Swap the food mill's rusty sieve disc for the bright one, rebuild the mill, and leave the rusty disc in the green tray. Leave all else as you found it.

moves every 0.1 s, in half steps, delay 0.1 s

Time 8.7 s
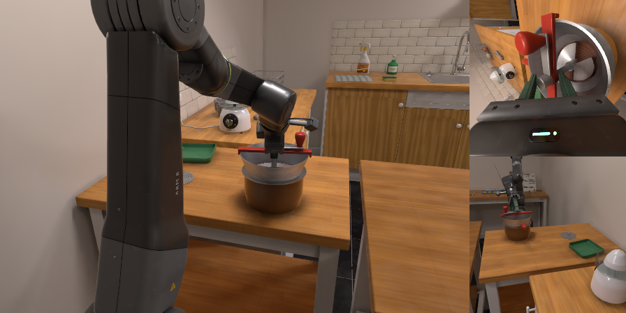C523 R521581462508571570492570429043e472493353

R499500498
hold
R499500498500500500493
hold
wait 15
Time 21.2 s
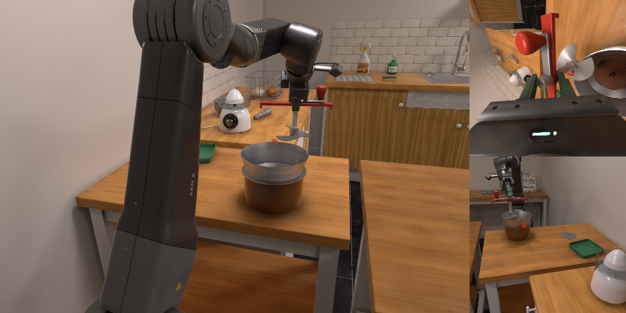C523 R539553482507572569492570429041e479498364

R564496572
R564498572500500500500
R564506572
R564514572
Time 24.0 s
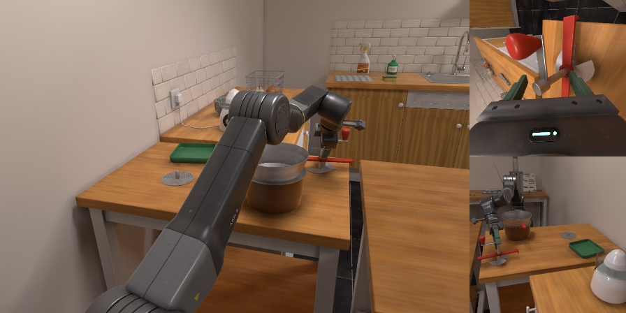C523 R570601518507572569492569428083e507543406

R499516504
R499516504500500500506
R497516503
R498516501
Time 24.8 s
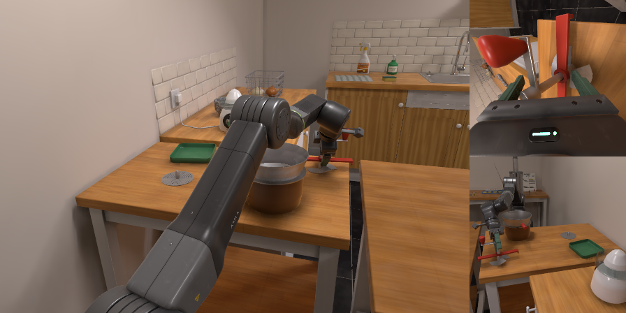C523 R570607519507572569492569429096e507545407

hold
hold
hold
R498498500500500500497
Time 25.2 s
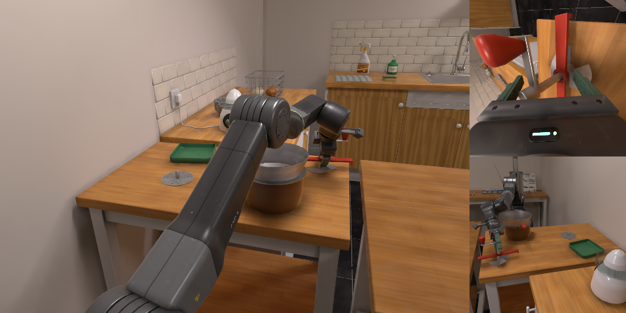C523 R570607518507572569492569428100e507545407

hold
R499498498
hold
hold
hold
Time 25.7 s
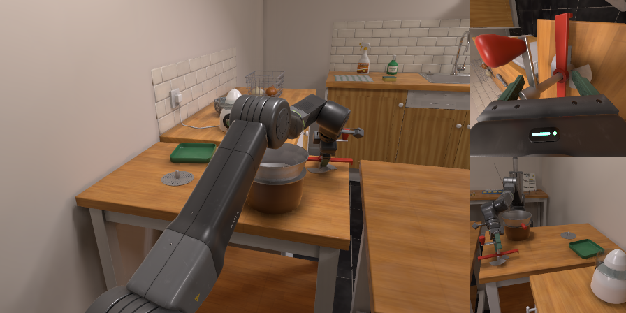C523 R570607518507572569492569428097e507545407

hold
hold
R498496500
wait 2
R497498497
hold
R497494495
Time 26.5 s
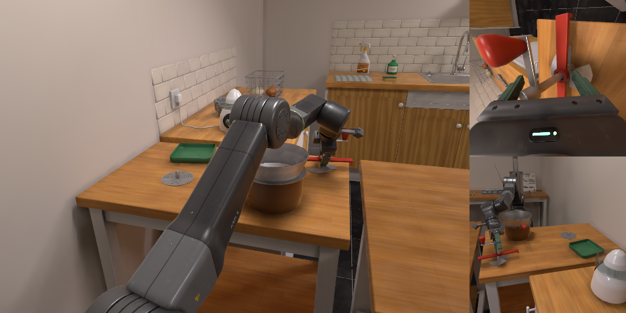C523 R570607519507572569492569428097e507545407

R498482483
R496468468
R493452453
R489442446
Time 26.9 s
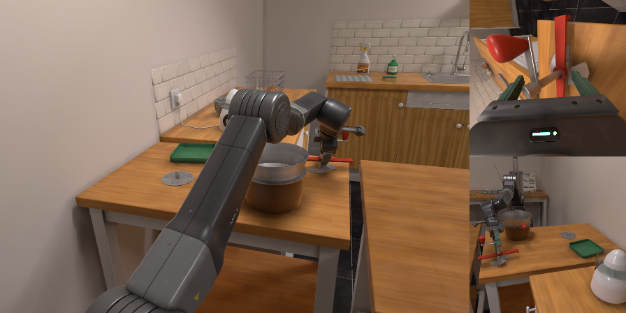C523 R569603515507572569492569429097e507540404

R481442444498492493500
R470452447493482486493
R462464453490474481500
R460472461490472481500
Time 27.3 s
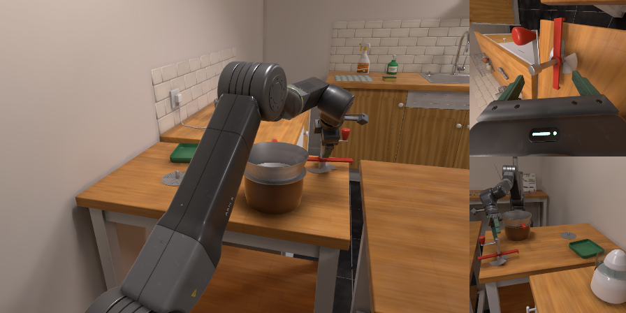C523 R565592504507573568500568427097e502526394

R460476463490472481500
R458476463490472481493
R458476463491472479500
R458476463491472479493
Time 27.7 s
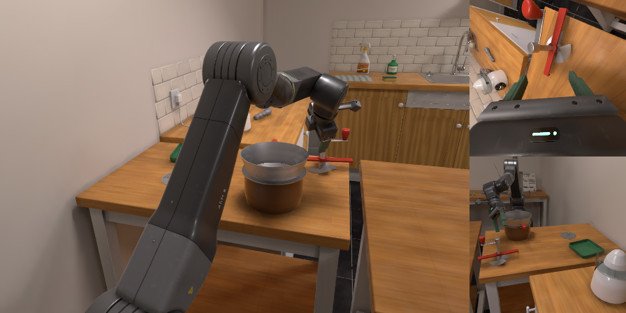C523 R557586495504577564526561425083e497517388

R460476463490472481500
R460478463490472481493
R458480461491472479500
R458478461491472479493
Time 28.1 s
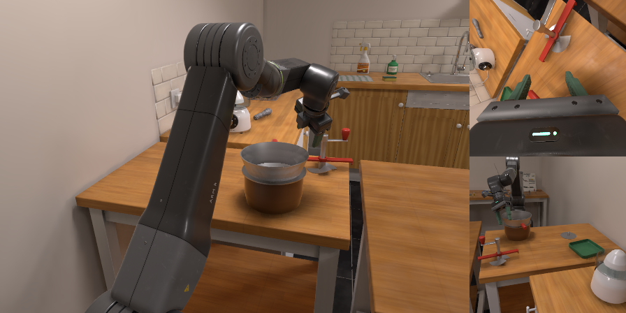C523 R548582488503580559550550430069e491510381

R460478461490472481500
R460480463490472481493
R458482463493472480500
R458482461493472480493
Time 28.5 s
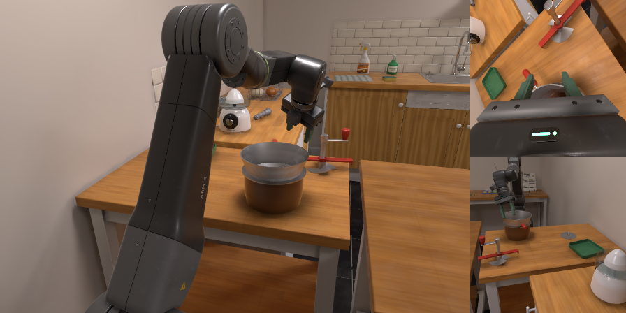C523 R539577479503584554571536440055e484504374

R459484459490472481500
R458486461490472481493
R460492461491472479500
R460496461491472479493
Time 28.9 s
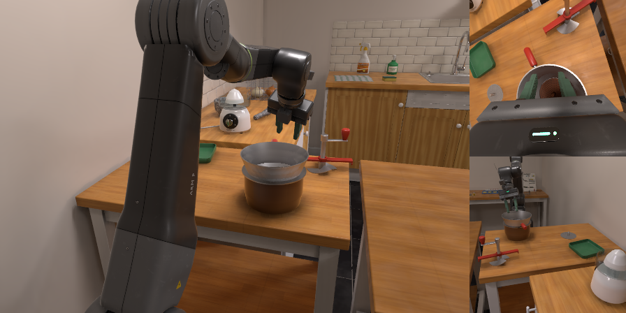C523 R530574471505587550587521455041e478499367

R466506464490474481500
R470514472492476483496
R479514478495480488500
R485510484496486491500
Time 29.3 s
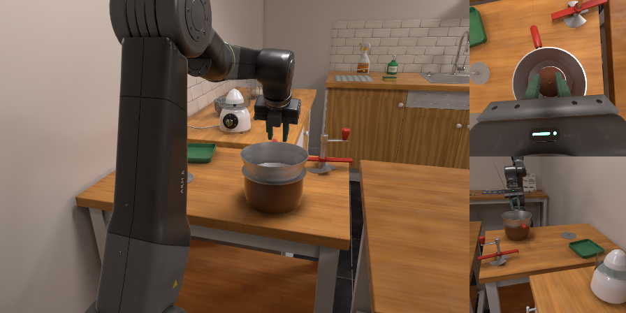C523 R523576464508589545596505473030e473496361

R492506492
hold
hold
R500498498500500500500
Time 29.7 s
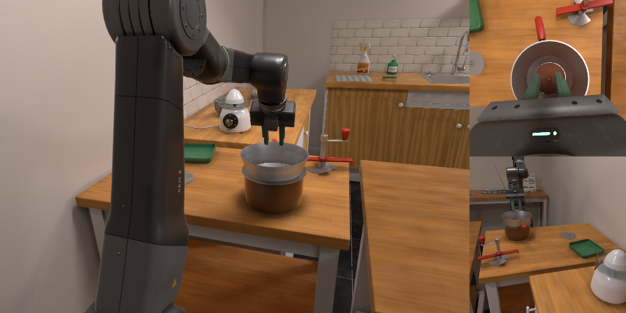C523 R521577462509589544598500479030e472495359

R500502498
R500518498
R500540498
R500564498
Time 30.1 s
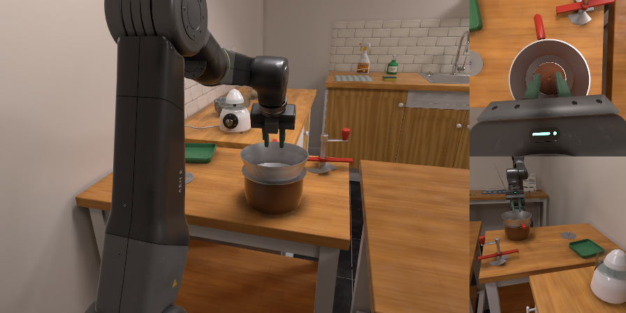C523 R521580462509589544598500479030e472496360

R500578498
R499578498
R499568498
R499550498
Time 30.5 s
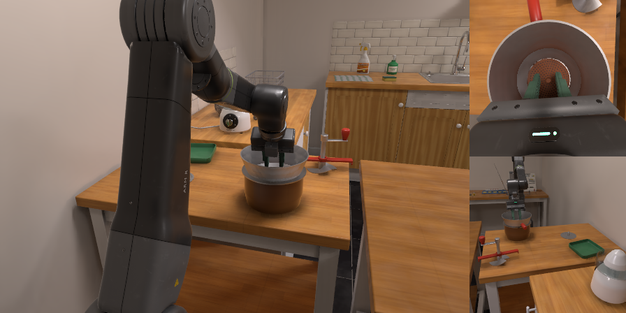C523 R521597462509589544598500479030e474498366

R501534496
R499516496
hold
hold
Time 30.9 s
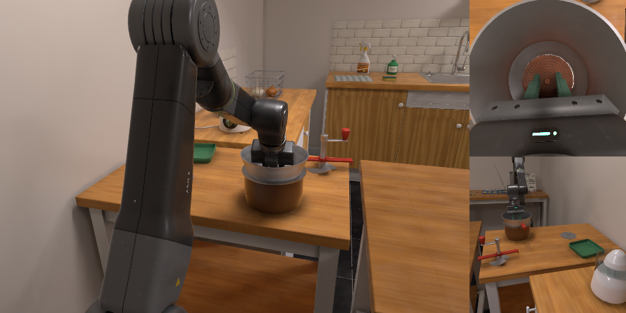C523 R521603462509589544598500479030e476500369

R500498500500500500493
hold
hold
R499500498500500500493
hold
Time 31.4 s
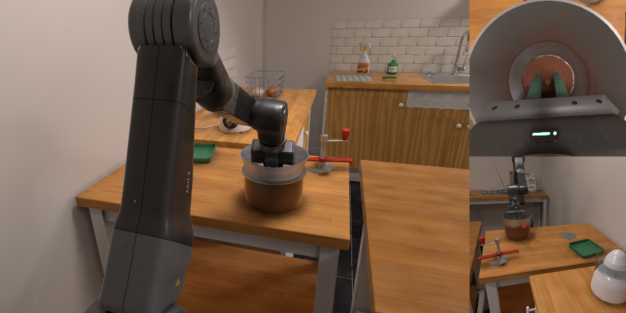C523 R521603462509589544598500479023e476500370

R500498498500500500493
R500498498
hold
hold
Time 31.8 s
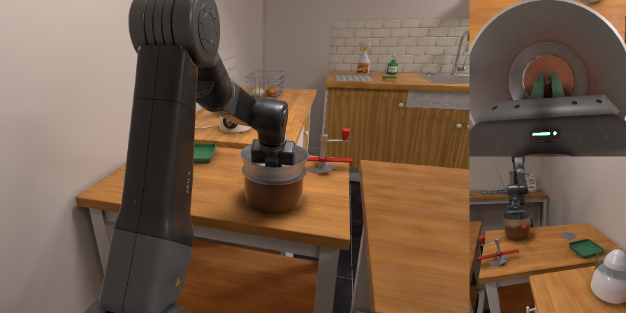C523 R521604462509589544598500479013e476500370

R499498498500500500495
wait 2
R498476500
R498452500
R499426498
R501412496
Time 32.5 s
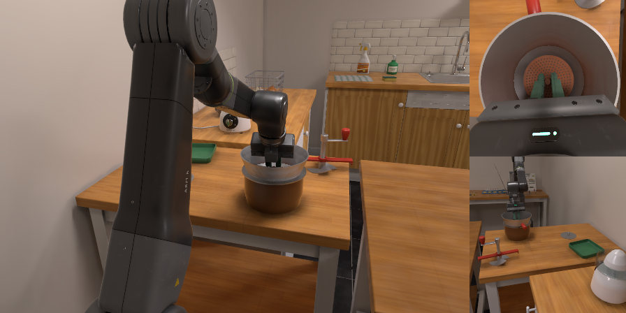C523 R521597462509589544598500479013e475499368

R500404498
R500410500
R498428500
R499450498
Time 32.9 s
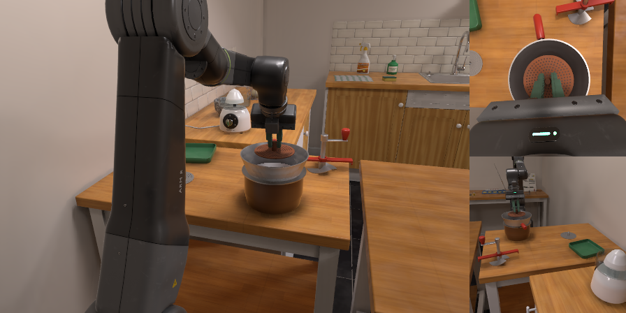C523 R521577462509589544598500479013e473496360

R500472498
hold
hold
hold
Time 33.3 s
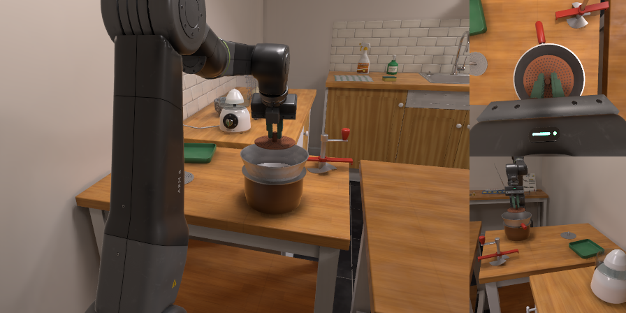C523 R521573462509589544598500479013e472495359

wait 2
R499498498 B503503500
B513511500
B525521500
B533528499
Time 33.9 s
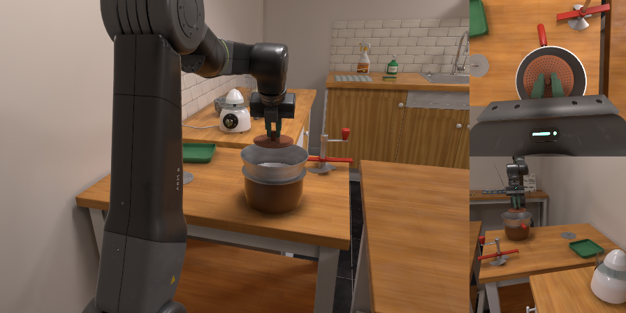C523 R520572466509589544598501479013e471495361

B535529499
B529524500
B517514500
hold
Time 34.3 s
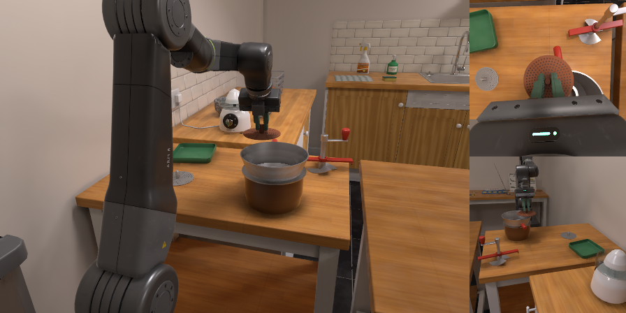C523 R513573484509590543598500479013e465495379

hold
hold
hold
hold
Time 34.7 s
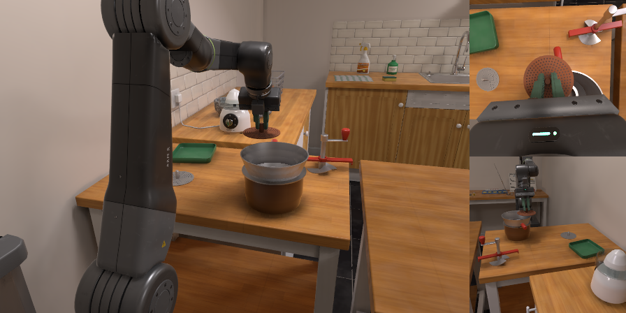C523 R514573483509589544598500479013e464495379

hold
hold
R484496515500498500500
R464498534
R447506553500496500500
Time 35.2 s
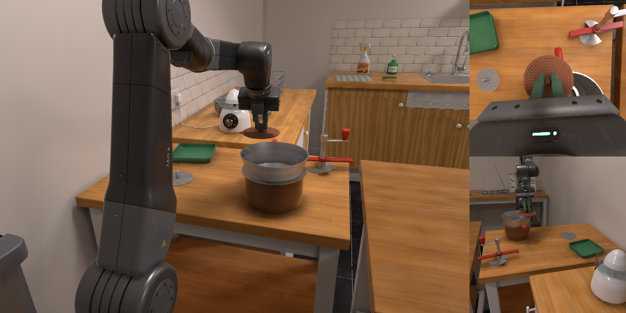C523 R512572485509589544598500479013e464495381

R436514564502494500500
R428524571500492500500
R428528573500492500500
R428530573502494500500
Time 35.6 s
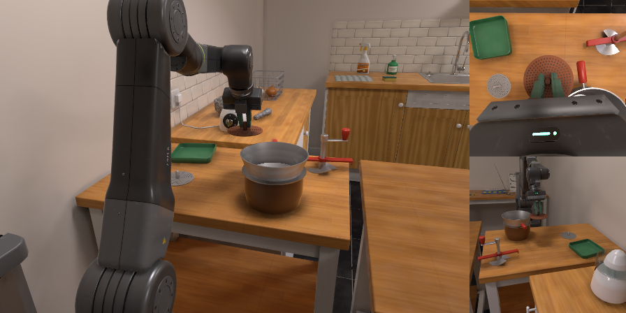C523 R499576499507590544599500483013e462499390

R428532573502494500500
R428536571502492500500
R430538571502492500500
R431540569502494500500
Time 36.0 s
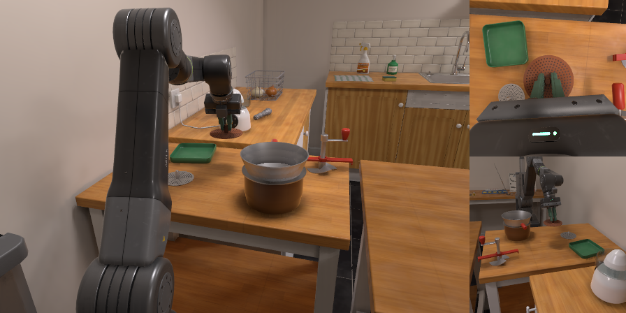C523 R484584516505590544599500488013e457506403

R431542569500494500500
R433544568500494500500
R433544568502494500500
R436548566502492500500
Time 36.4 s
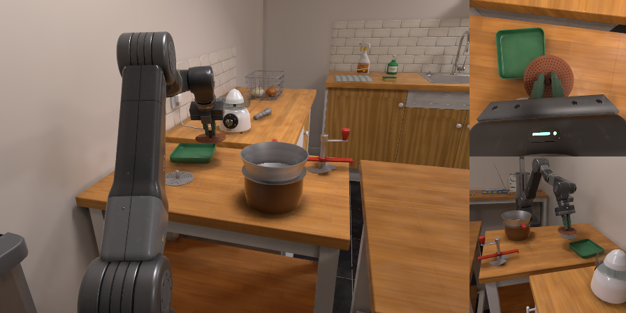C523 R469594532503590544600500493013e452516417

R439554563502492500500
R445560556502494500500
R453560546502494500500
R470554530
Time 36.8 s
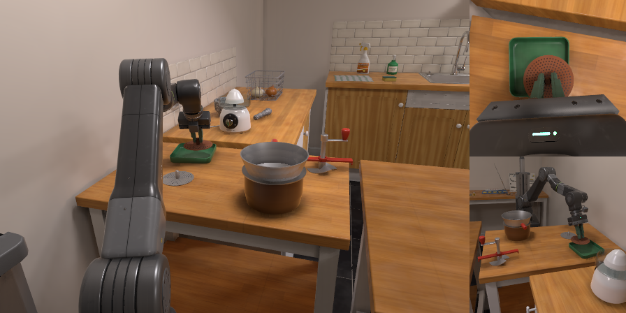C523 R455606546501589545600500498013e446530430

R486542515500498500500
R495528503
R499518498
R501506496
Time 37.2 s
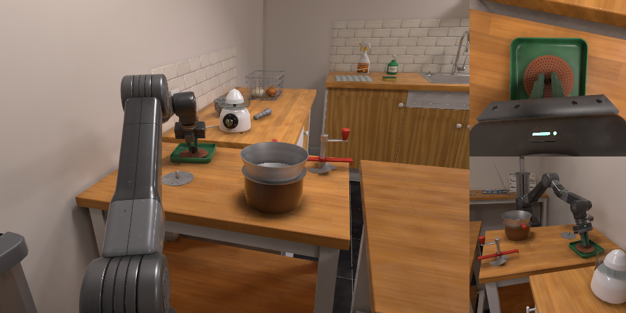C523 R451616551500590544600500500013e443538436

hold
hold
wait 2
R505498497
hold
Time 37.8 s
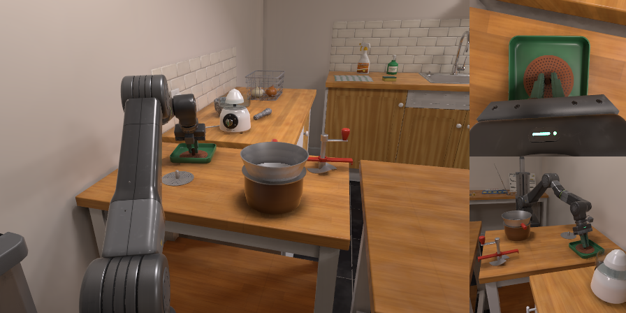C523 R451618551500589545600500500013e443538436

hold
hold
R501498496500500500517
hold
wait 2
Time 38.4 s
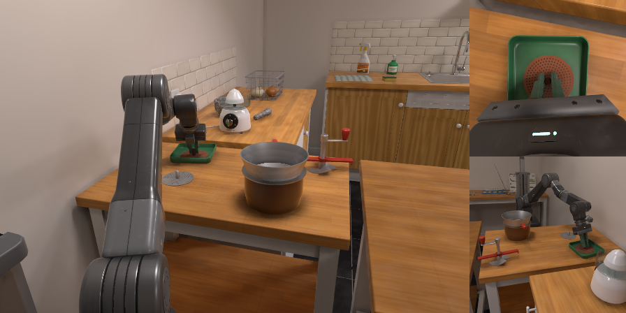C523 R451618551500589545600500500013e444538436

hold
hold
R500488498
R500468498
R500450485
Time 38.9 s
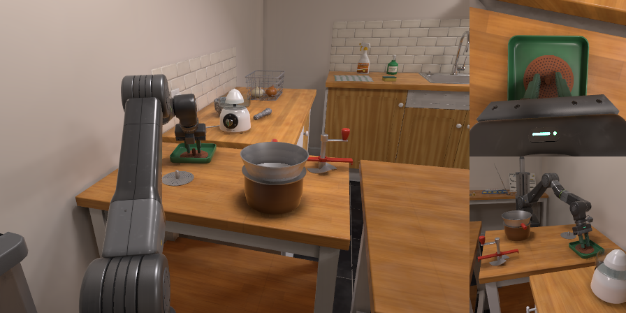C523 R451617551500589545600500500030e444538436

R497444462500498500500
R493454436
R489472413500498500500
R489488398500498500500
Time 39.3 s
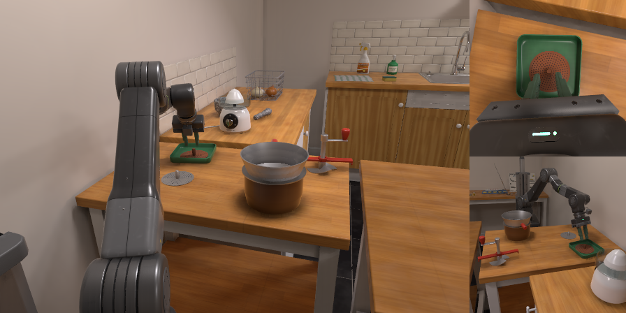C523 R450607543499589545600500501030e444528428

R488492394500496500500
R488492394498496501500
R486492393
R487494396498498500500
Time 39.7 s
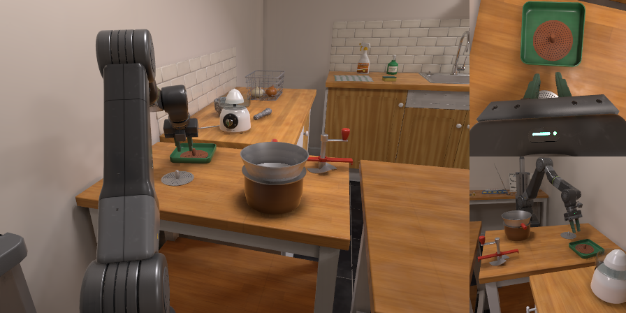C523 R447605521498589545600500504030e443512411

R488494402498496500500
R491494415
R493494436
R496496460
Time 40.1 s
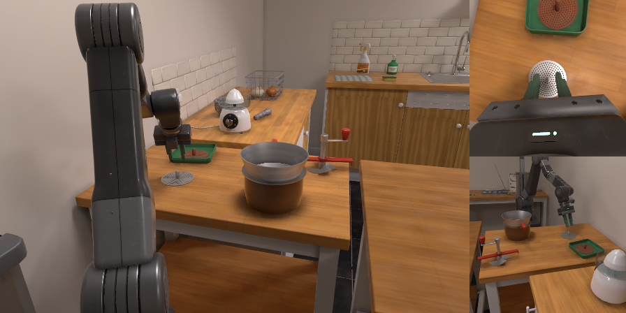C523 R444604500497590544600500506030e443502396

R499498481500498500500
hold
hold
hold
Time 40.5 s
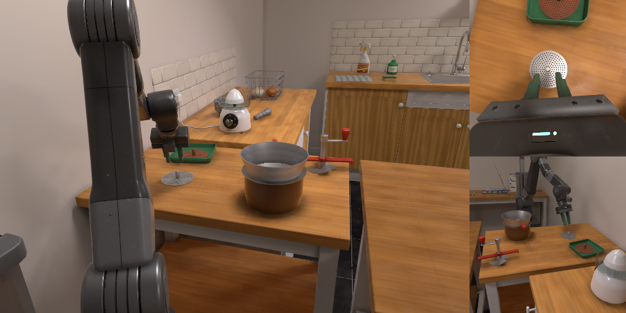C523 R443603495497590544600500506030e443500392

hold
R500498500
hold
hold
hold
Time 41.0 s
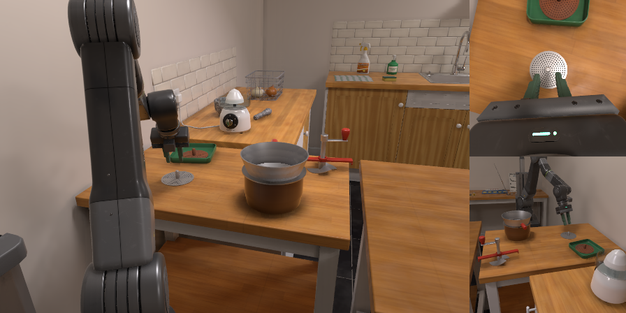C523 R443603495497590544600500506030e443500392

R499518506
R499540514
R498554522
R498554522
R499546518
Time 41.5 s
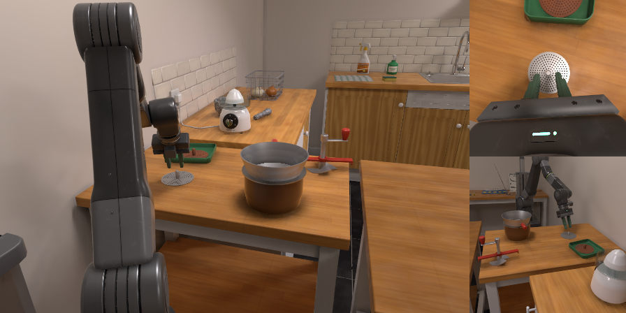C523 R443611499497590544600500506030e442503399

R499532512
R501514504
R500502498
hold
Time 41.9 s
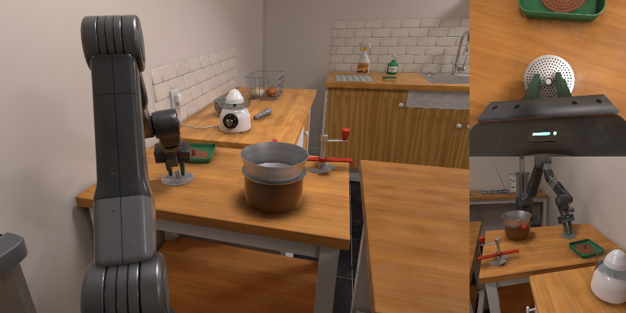C523 R442619502497590544600500506030e441507405

R501498496500500500493
R500498498
hold
hold
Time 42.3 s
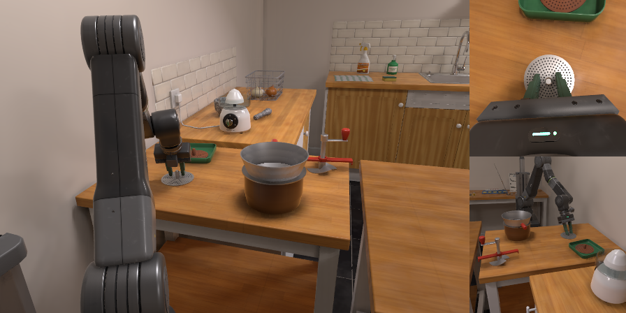C523 R442619502497590544600500506028e441507405

R500498498500500500493
hold
R500498498500500500493
hold
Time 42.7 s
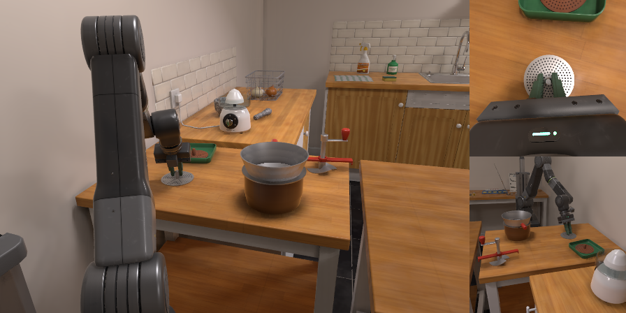C523 R442619502497590544600500506013e441507405

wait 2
R503484497500500500495
R503468497
R500454498
R500450498
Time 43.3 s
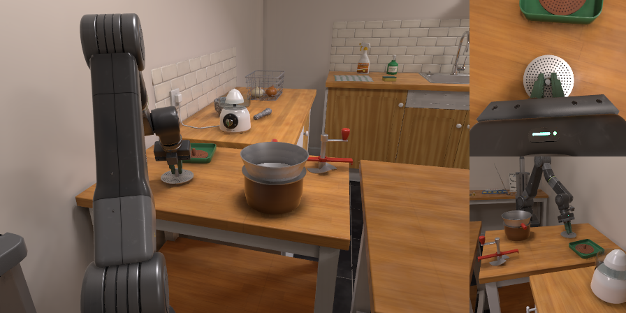C523 R443616502497590544600500506013e442506403

R500456498
R500466498
R500482498
hold
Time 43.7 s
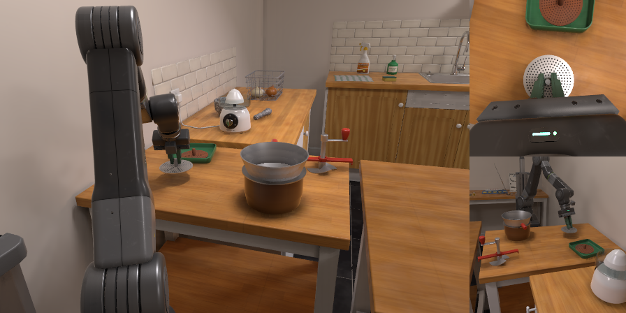C523 R443607502497590544600500506013e442503399

hold
hold
R508476494500504500500
R517454490500508500500
R531436483502510500500
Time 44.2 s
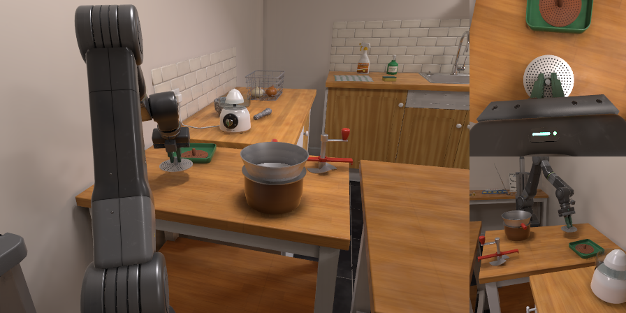C523 R443605502498590543600500505013e443503398

R547430477500514500500
R562428468500516500500
R571432464500516500500
R578440460500516500500
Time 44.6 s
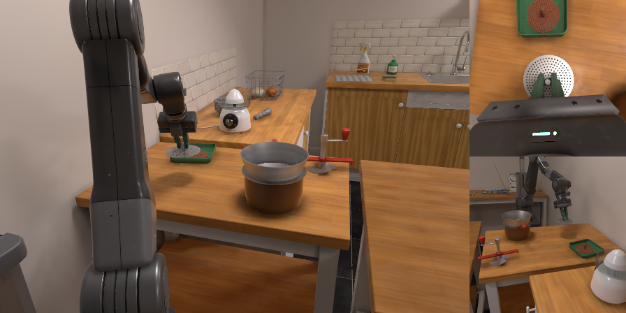C523 R452590497502590544600500495013e447498388

R583446459500516500500
R586454456500518500500
R586458456500518500500
R586462454500516498500
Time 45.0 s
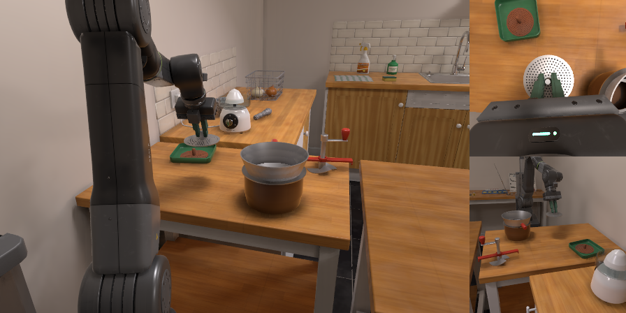C523 R470579488507590543599501483013e452494377

R588468454500516498500
R590474453498516500500
R592480453498516500500
R592488453500518500500
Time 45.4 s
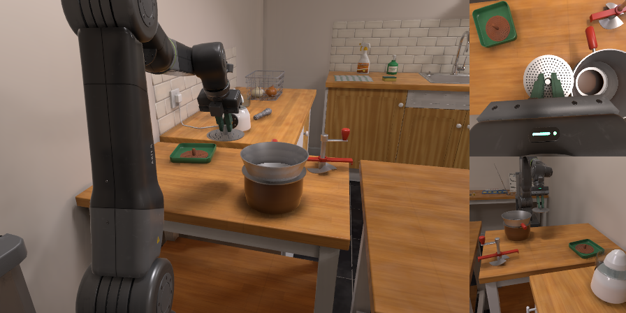C523 R490572478512590542596501471013e455492370

R592500453500518498500
R590514453500516498500
R586530456500516500500
R569554464500518500500
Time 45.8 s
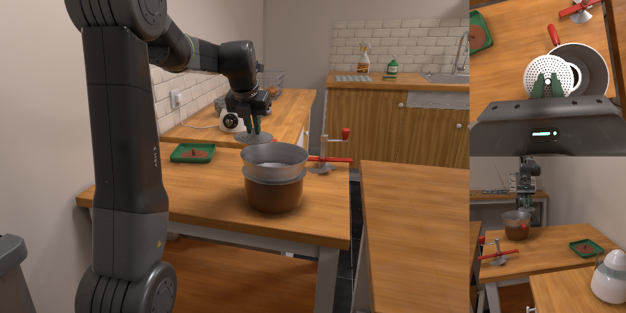C523 R510572468518590540591500459013e459491366

R550576473499516498500
R527586484499510498500
R510584492500506500500
R501570496
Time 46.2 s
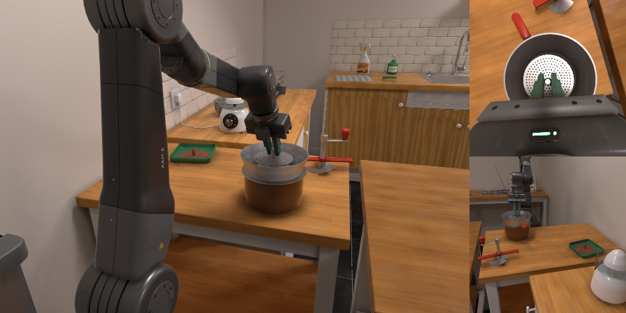C523 R521587462522590538586500450013e463492371

R499552498
R499536498
R499528498
R499520498
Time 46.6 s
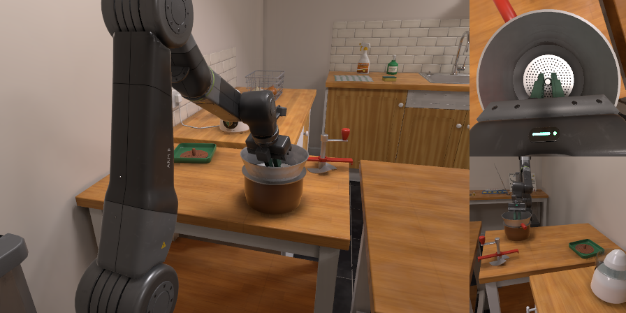C523 R522600462522590538586500448013e465494377

R499514498
R499506498
hold
hold
